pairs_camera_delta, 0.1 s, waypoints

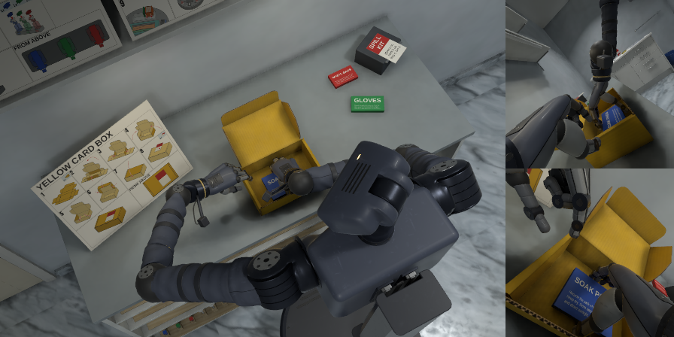R 94 43 1797, 9 41 91, -44 -80 41, 92, tips 14 -7 124, 21 100 125, 4 100 125, -12 100 122, -27 98 105. L -27 47 1718, 56 9 83, -69 61 40, 19, tips 15 -23 125, 15 -70 125, 6 -44 75, -10 -40 66, -22 -39 59. Base. Camera 2530, -9 -41 -91

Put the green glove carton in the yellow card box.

R: position x=+0 y=-23 z=-46 rotation rx=-0.3 ry=-0.7 rz=-0.5 grip=-1 thumb thumb_x=+0 thumb_y=+0 thumb_z=+0 index index_x=+0 index_y=+1 index_z=+0 middle middle_x=+0 middle_y=-1 middle_z=+0 ring ring_x=+0 ring_y=+0 ring_z=+0 little little_x=+0 little_y=+2 little_z=-1 | L: position x=+0 y=+0 z=+0 rotation rx=-0.5 ry=-0.1 rz=+0.2 grip=+1 thumb thumb_x=+0 thumb_y=+0 thumb_z=+0 index index_x=-1 index_y=+0 index_z=+0 middle middle_x=+0 middle_y=+0 middle_z=+0 ring ring_x=+0 ring_y=+0 ring_z=+0 little little_x=+1 little_y=+0 little_z=-1 | base forward=+0 left=+0 turn_left=+0.0
